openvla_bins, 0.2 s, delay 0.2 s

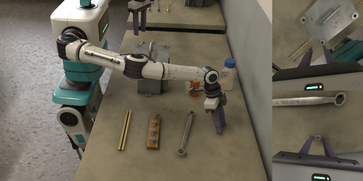R 370 159 1276, 31 85 42, 48 -52 71, 47. L 19 -310 1529, 1 81 59, -63 46 -63, 47. Base. Camera 1784, 0 -81 -59

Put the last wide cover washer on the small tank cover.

128 128 128 128 128 128 18 128 128 128 128 128 128 93 128 128 128
